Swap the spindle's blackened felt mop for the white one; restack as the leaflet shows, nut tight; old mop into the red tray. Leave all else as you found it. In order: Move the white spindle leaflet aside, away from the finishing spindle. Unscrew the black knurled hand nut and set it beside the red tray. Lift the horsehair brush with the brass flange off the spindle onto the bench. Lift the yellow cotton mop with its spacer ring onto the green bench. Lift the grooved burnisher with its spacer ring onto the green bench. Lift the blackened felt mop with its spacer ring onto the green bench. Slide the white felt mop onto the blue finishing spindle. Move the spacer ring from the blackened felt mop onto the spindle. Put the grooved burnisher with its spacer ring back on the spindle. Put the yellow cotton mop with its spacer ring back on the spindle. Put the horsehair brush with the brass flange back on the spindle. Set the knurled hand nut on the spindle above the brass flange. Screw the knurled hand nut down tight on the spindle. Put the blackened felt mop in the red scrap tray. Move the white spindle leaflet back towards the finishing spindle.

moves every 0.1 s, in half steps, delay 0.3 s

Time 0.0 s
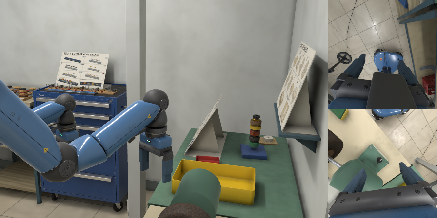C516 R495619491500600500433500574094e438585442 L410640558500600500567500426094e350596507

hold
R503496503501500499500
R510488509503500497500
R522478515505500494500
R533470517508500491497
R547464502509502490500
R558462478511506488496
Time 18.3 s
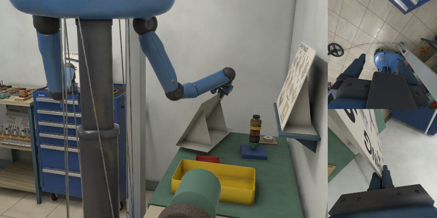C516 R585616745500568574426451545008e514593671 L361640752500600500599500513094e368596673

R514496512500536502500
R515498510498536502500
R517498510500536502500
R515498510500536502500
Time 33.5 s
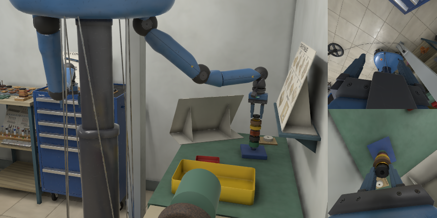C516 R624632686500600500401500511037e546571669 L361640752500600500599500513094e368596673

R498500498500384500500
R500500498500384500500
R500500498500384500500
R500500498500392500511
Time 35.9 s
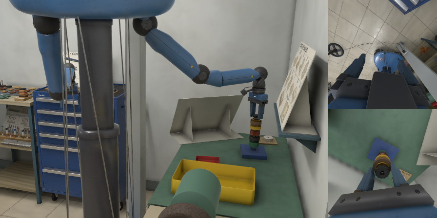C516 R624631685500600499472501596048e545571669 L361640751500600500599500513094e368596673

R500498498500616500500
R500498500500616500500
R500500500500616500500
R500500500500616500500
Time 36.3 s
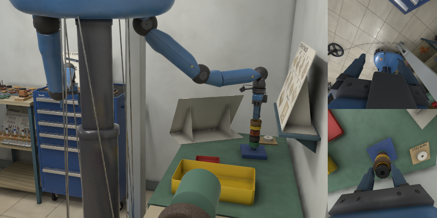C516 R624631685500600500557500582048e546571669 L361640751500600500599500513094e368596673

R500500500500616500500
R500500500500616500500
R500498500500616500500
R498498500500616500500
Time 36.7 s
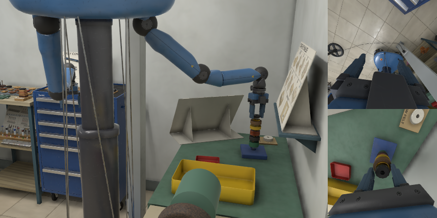C516 R624631685500600500600500508048e546571669 L361640752500600500599500513094e368596673

R498500500500616498500
R500500500500610498481
R500500500500568500500
hold
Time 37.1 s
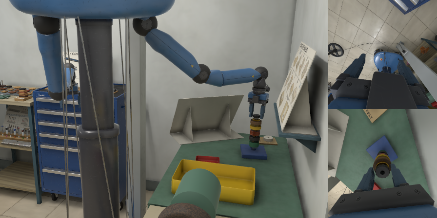C516 R624631685500600500569500428048e546571669 L361640751500600500599500513094e368596673

R500500500500504500500
R500498500
hold
hold
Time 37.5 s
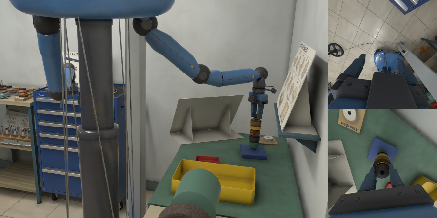C516 R624632685500600500545500411037e546571669 L361640751500600500599500513094e368596673

hold
R500498500500450500500
R500498500500400500500
R502498500500384500500
R502498500500384500500
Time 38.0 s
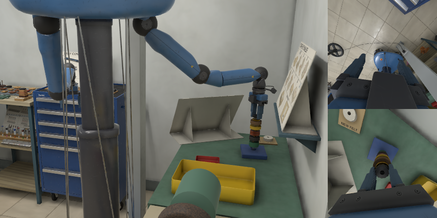C516 R624632685500600500557500418037e546571669 L361640751500600500599500513094e368596673

R502498500500384500500
R502498500500384500500
R502498500500384500500
R502498500500384500500
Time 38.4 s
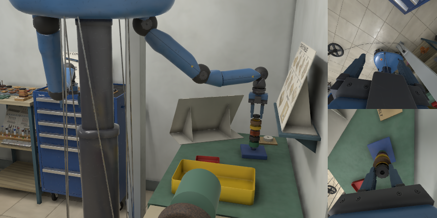C516 R624631685500600500598500481037e546571669 L361640751500600500599500513094e368596673

R502498502500384500500
R502498502500384500500
R502498502500384500500
R502498502500382500500
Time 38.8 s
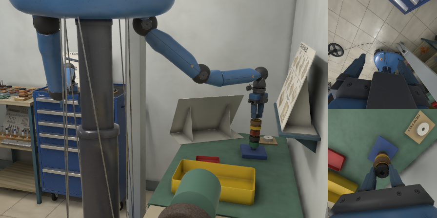C516 R624631685500600500569500572037e546571669 L361640751500600500599500513094e368596673

R500498502500382500500
R500498502500384500500
R500498502500384500500
R500498502500384500500
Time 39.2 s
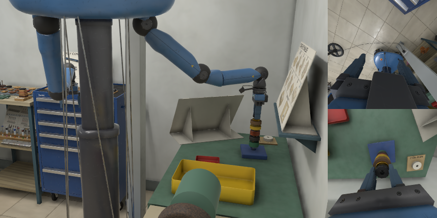C516 R624631685500600500488500599037e546571669 L361640751500600500599500513094e368596673

R500498502500384500500
R500498502500382500500
R500498502500384500500
R498498502500384500500
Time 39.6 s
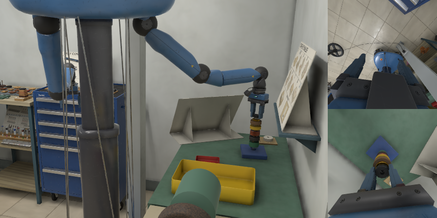C516 R624631686500600500416500554037e546571669 L361640751500600500599500513094e368596673

R498498500500384498500
R498498500500384500500
R498498500500384500500
R500498500500382498500
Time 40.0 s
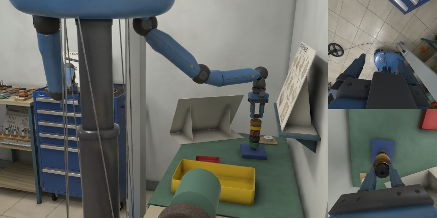C516 R624631686500600500405500468037e545571669 L361640751500600500599500513094e368596673

R500498500500382500500
R500498500500392500511
R500500500500434500500
R500500500500476500500
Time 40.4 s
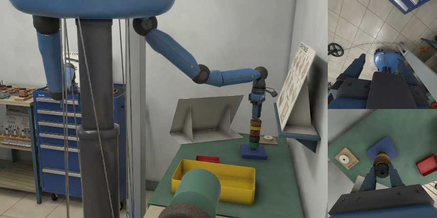C516 R624631686500600500465500406037e546571669 L361640751500600500599500513094e368596673

hold
hold
hold
R498498498500510500500
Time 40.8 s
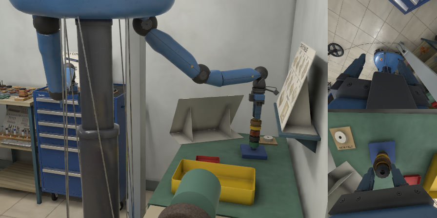C516 R624631686500600500494500400048e546571669 L361640752500600500599500513094e368596673

R500498500500550500500
R500500500500592500500
R500500500500612500500
R500500500500616500500
R502500500500616500500
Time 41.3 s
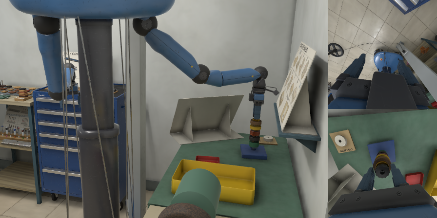C516 R624631686500600500469500405048e546571669 L361640751500600500599500513094e368596673

R502498500500616500500
R500498498500616500500
R498500498500616500500
R498500500500616500500
